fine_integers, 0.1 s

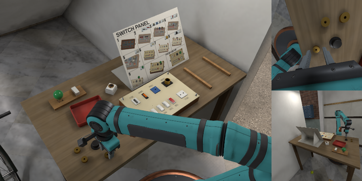R 353 85 875, 0 1 -100, 99 -15 0, 40. Base. Camera -13 387 1710, 42 -55 -72, -78 -62 2
35255,8498,87452,-23758,-20459,-75,3971,0,0,0

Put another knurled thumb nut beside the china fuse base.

35140,8647,85681,-23666,-20562,-52,3970,6,9,-1
